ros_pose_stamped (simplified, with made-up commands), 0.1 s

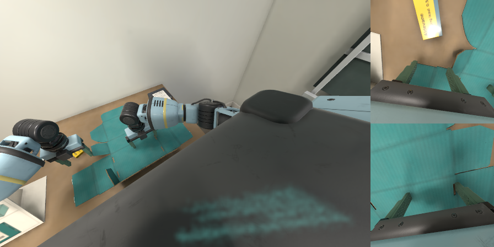R 506 -59 15, 0 0 -100, -3 -100 0, 110. L 562 214 61, 0 6 -100, -3 -100 -6, 73. Base. Camera 124 -42 586, 48 -35 -80, -59 -81 0
right_pose: {position: {x: 0.5063, y: -0.0587, z: 0.0149}, orientation: {x: 1.000, y: -0.014, z: 0.000, w: 0.000}}
right_gripper: {position: 0.1097}
left_pose: {position: {x: 0.5617, y: 0.2144, z: 0.0606}, orientation: {x: -0.999, y: 0.016, z: 0.001, w: 0.030}}
left_gripper: {position: 0.0731}
base: {forward: 0.0000, left: 0.0000, turn_left: 0.000}

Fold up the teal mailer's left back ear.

right_pose: {position: {x: 0.5065, y: -0.0608, z: 0.0070}, orientation: {x: 1.000, y: -0.014, z: 0.000, w: 0.001}}
right_gripper: {position: 0.1100}
left_pose: {position: {x: 0.5612, y: 0.1820, z: 0.0656}, orientation: {x: -1.000, y: 0.017, z: 0.002, w: 0.005}}
left_gripper: {position: 0.0748}
base: {forward: 0.0001, left: -0.0001, turn_left: 0.000}
